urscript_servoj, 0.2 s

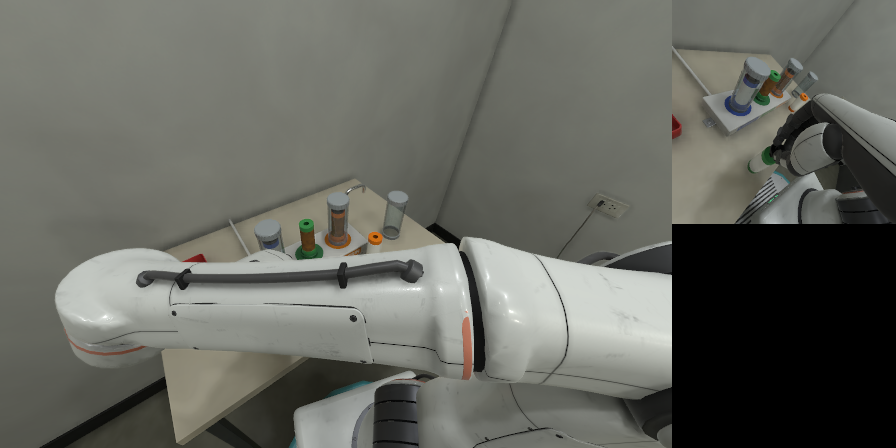R joints -65 -22 127 -76 116 79, 307 176 153, 5 -6 -100, 64 -76 8, 5, tips 21 54 176, 34 80 178, 9 80 178, -14 61 79, -31 60 72. Torso joints 315. Camera 20 134 609, 72 -21 -67, -28 -96 0
servoj([-1.1271, -0.3916, 2.2127, -1.3235, 2.0267, 1.3806])
rq_move(246)
set_thumb([0.021, 0.054, 0.176])
set_index([0.034, 0.080, 0.178])
set_middle([0.009, 0.080, 0.178])
set_ring([-0.014, 0.061, 0.079])
set_little([-0.031, 0.060, 0.072])
set_torso([0.315])

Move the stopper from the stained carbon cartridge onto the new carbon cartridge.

servoj([-1.1278, -0.3888, 2.2335, -1.3070, 1.9985, 1.4112])
rq_move(255)
set_thumb([0.023, 0.076, 0.168])
set_index([0.031, 0.068, 0.173])
set_middle([0.008, 0.069, 0.172])
